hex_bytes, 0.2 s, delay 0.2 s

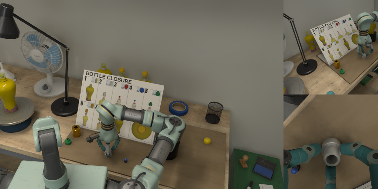R -102 969 872, 0 100 0, -7 0 100, 33, tips 0 -25 146, 21 12 147, -21 12 147. L -544 662 771, 78 8 62, 60 -32 -73, 142, tips 0 82 147, 71 -41 147, -71 -41 147. Base. Camera 1016, 3 59 81, 100 -6 0

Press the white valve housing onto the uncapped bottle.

800800800800800800F258008288017E17EC8008297E8800800800800800800800000800800800800800800800800800800800800
